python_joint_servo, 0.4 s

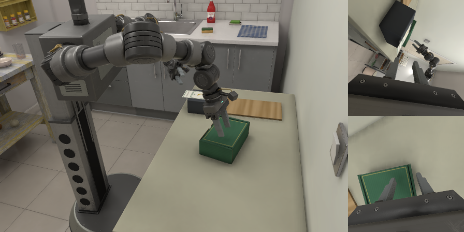R joints 113 22 -126 91 -62 1 -2, 642 -250 142, 32 -13 -94, -36 -93 0, 54. L joints 58 75 -103 124 14 17 -23, 425 220 119, 41 -90 -15, 25 -4 97, 36. Torso joints 751. Base. Camera 615 -1099 734, -15 83 -53, 99 15 -5
right.servo_j([1.972, 0.382, -2.208, 1.585, -1.078, 0.016, -0.029])
right.gripper.move(0.054)
left.servo_j([1.005, 1.312, -1.790, 2.169, 0.248, 0.291, -0.396])
left.gripper.move(0.036)
torso.move(0.751)
base.move(0.000, 0.000, 0.000)

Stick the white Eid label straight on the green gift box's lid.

right.servo_j([1.966, 0.383, -2.209, 1.583, -1.074, 0.011, -0.033])
left.servo_j([0.958, 1.214, -1.793, 2.111, 0.285, 0.256, -0.428])
